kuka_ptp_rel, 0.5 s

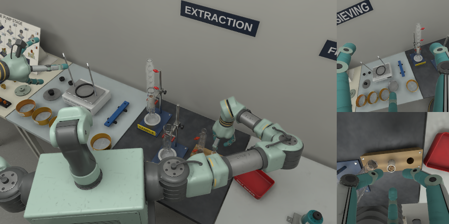R joints 83 82 -98 110 -120 90 -19, 367 -466 161, -2 4 -100, -94 -34 0, 42, tips 0 -29 146, 25 15 147, -25 14 147. L joints 92 56 -34 132 -125 101 -67, 442 180 596, 73 -52 -45, -49 -85 18, 142, tips 0 82 147, 71 -41 147, -71 -41 147. Torso joints 439. Base. Camera -303 -166 1177, 65 -6 -76, -8 -100 1

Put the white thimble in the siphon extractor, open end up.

R: PTP_REL {A1 -2.15, A2 -0.01, A3 -0.26, A4 1.79, A5 -1.22, A6 -3.23, A7 8.04}
R: GRIP(42.0)
